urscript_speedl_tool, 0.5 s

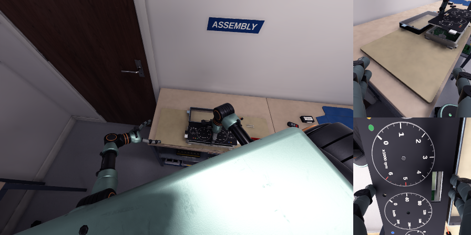R 214 749 324, 1 100 0, 13 0 99, 115, tips 0 -66 146, 12 65 148, -12 65 147. L -142 750 334, 79 42 44, 49 0 -87, 126, tips 0 75 145, 12 -74 147, -12 -74 147. Base. Head -20 60. Camera 828, 0 87 50, 100 0 0

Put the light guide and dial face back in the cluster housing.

speedl(in_tool([0.001, 0.000, 0.025, 0.00, 0.00, 0.00]), a=5) # right
rq_move(54) # right
set_thumb([0.000, 0.000, 0.000]) # right
set_index([0.000, 0.000, 0.000]) # right
set_middle([0.000, 0.000, 0.000]) # right
speedl(in_tool([0.000, 0.000, 0.000, 0.00, 0.00, 0.00]), a=5) # left
rq_move(0) # left
set_thumb([0.000, 0.000, 0.000]) # left
set_index([0.000, 0.000, 0.000]) # left
set_middle([0.000, 0.000, 0.000]) # left
set_base([0.000, 0.000, 0.000])
set_head([0.00, 0.00])
